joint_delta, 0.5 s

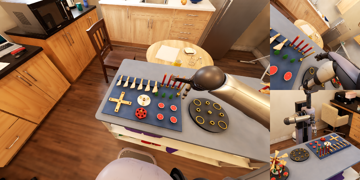R joints 102 64 96 129 -113 -96 82, 452 -168 224, 0 0 -100, 94 -35 0, 81, tips 13 -10 103, 20 89 104, 5 90 105, -9 34 60. Torso joints 740. Base. Camera 122 15 604, 58 13 -81, 23 -97 0

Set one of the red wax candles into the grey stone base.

R464511463519446537526491t500509501i500488501m500490500r501500496 B500500500
